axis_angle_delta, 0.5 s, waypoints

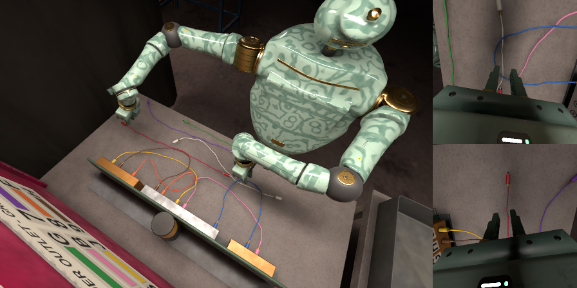R 381 -640 105, 6 -26 -96, -98 -21 0, 24. L 351 -45 90, 3 26 -97, 99 -14 -1, 23. Base. Camera 686 -28 842, -47 -24 -85, -50 86 4

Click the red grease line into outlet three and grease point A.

right position: 0.0 0.0 0.0; rotation: 0.30 0.18 0.94 0.5
left position: 0.0 0.0 0.0; rotation: 0.01 0.02 -1.00 0.9
base: -0.1 -3.8 0.0
